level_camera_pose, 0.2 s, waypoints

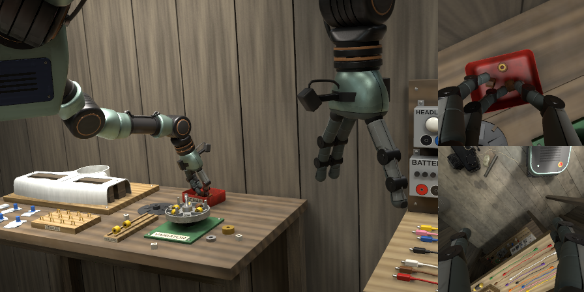R 172 202 671, 0 100 0, -39 0 92, 126, tips 0 -75 146, 12 74 147, -12 74 147. L -83 478 1612, 28 93 23, 56 4 -83, 23, tips 0 14 146, 12 -41 146, -12 -12 147. Base. Camera 1323, -1 21 98, 100 7 0
R543550418500600500461500592126t500500500i500500500m500500500 L479619653528593523556504417023t500500500i500500500m500500500 B500500500

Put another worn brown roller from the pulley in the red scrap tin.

L479622653528593523558503418009t500497499m500505498
